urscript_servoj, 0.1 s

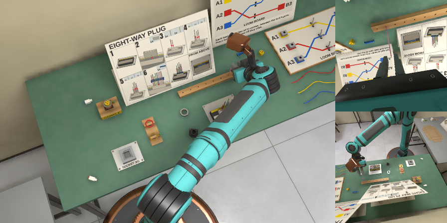R joints 47 0 106 48 58 -84, 616 -394 160, 69 17 -70, -25 97 -2, 17. Camera -30 -27 1392, 37 -5 -93, -14 -99 0
servoj([0.8242, 0.0051, 1.8585, 0.8336, 1.0063, -1.4577])
rq_move(216)

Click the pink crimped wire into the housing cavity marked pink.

servoj([0.7954, 0.0253, 1.8474, 0.8390, 0.9808, -1.4492])
rq_move(223)
